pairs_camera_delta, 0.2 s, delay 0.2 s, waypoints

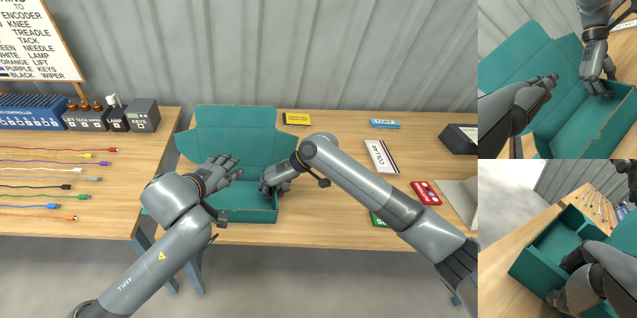R 109 115 700, 0 70 71, -100 1 0, 3, tips 17 36 124, 24 56 122, 6 56 120, -13 56 120. L -51 88 574, 6 53 84, -33 81 -49, 28, tips 59 -103 75, 33 -142 97, 6 -153 101, -21 -140 101. Base. Head 0 46. Camera 627, 0 -69 -72

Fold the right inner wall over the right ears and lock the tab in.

R: position x=+0 y=+1 z=-2 rotation rx=+0.1 ry=-0.1 rz=+0.1 grip=-3 thumb thumb_x=+4 thumb_y=+25 thumb_z=-10 index index_x=-1 index_y=-15 index_z=-7 middle middle_x=+0 middle_y=-10 middle_z=-6 ring ring_x=+0 ring_y=-2 ring_z=-1 | L: position x=-1 y=-1 z=+1 rotation rx=+0.0 ry=+0.0 rz=+0.0 grip=-1 thumb thumb_x=+0 thumb_y=+0 thumb_z=+0 index index_x=+0 index_y=+1 index_z=+1 middle middle_x=+0 middle_y=+0 middle_z=+0 ring ring_x=+0 ring_y=+0 ring_z=+0 | base forward=+0 left=+0 turn_left=+0.0
